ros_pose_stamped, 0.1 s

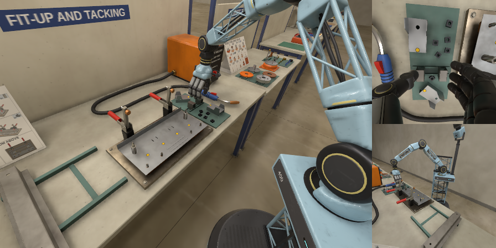R 447 -631 921, 3 7 -100, 58 81 7, 74, tips 0 -50 176, 30 47 178, 0 48 178, -30 47 178. Base. Camera 472 284 1433, 4 -77 -64, -99 -10 5
pose: {position: {x: 0.4468, y: -0.6313, z: 0.9205}, orientation: {x: 0.302, y: 0.952, z: 0.037, w: 0.004}}
gripper: {position: 0.0740}
thumb: {thumb_x: 0.0000, thumb_y: -0.0496, thumb_z: 0.1757}
index: {index_x: 0.0303, index_y: 0.0470, index_z: 0.1781}
middle: {middle_x: 0.0000, middle_y: 0.0477, middle_z: 0.1781}
ring: {ring_x: -0.0303, ring_y: 0.0474, ring_z: 0.1780}
base: {forward: 0.0000, left: 0.0000, turn_left: 0.000}

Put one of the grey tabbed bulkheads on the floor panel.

pose: {position: {x: 0.4496, y: -0.6715, z: 0.8972}, orientation: {x: 0.303, y: 0.952, z: 0.032, w: 0.007}}
gripper: {position: 0.0742}
thumb: {thumb_x: 0.0000, thumb_y: -0.0499, thumb_z: 0.1757}
index: {index_x: 0.0303, index_y: 0.0474, index_z: 0.1781}
middle: {middle_x: 0.0000, middle_y: 0.0474, middle_z: 0.1781}
ring: {ring_x: -0.0303, ring_y: 0.0470, ring_z: 0.1780}
